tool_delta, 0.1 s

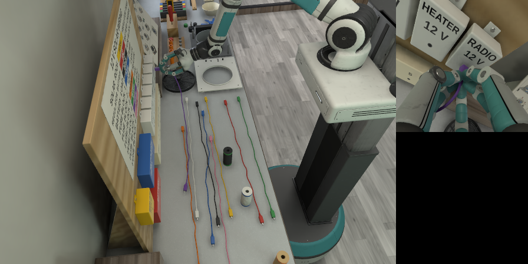R -203 812 1086, -94 34 -8, 2 29 96, 6, tips 0 -10 145, 10 -3 145, 4 10 145, -8 9 145, -12 -4 146. Base. Camera 1059, -4 76 65, 100 5 0

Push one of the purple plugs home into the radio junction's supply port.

R500500504500500500494t500505498i492503496m497492496r507494495l509503495 B500500500
